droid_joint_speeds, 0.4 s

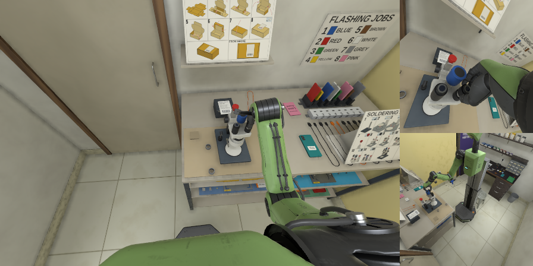R joints 17 16 113 -95 24, 534 -271 277, 2 -2 -100, 91 -41 2, 22, tips 14 27 124, 24 64 125, 5 65 125, -10 43 56. Torso joints 917. Base. Camera 122 -8 822, 57 -6 -82, -11 -99 0

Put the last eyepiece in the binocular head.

[-0.04, 0.00, -0.04, 0.07, 0.00, 0.92, 0.000, 0.000, 0.000, 0.000, 0.000, 0.000, 0.000, 0.000, 0.000, 0.000, 0.000, 0.000, 0.000, 0.000, 0.000, 0.000]
